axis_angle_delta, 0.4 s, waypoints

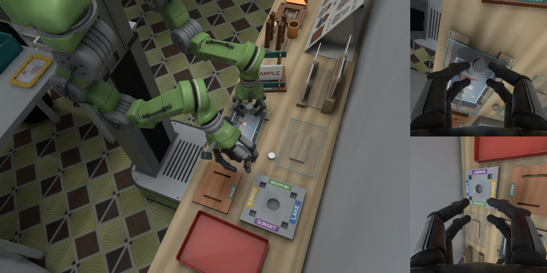R 469 -216 191, 56 -15 -82, -83 -4 -56, 32, tips 19 -24 147, 18 24 146, -18 24 147, -18 -24 146. L 397 53 51, 2 -5 -100, 93 38 0, 32, tips 19 24 146, 18 -24 147, -18 -23 146, -18 23 147. Base. Camera 596 -561 986, -28 42 -86, 92 39 -11

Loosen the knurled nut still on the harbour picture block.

right position: 0.0 0.0 0.0; gripper: 3.2; index: 0.0 0.0 0.0; middle: 0.0 0.0 0.0; ring: 0.0 0.0 0.1
left position: -1.7 0.1 0.0; rotation: 0.00 0.00 -1.00 56.0; gripper: 2.3; thumb: 0.0 -0.5 0.0; index: 0.0 0.5 0.0; middle: 0.0 0.4 0.0; ring: 0.0 -0.5 0.0
base: 0.0 0.0 0.0
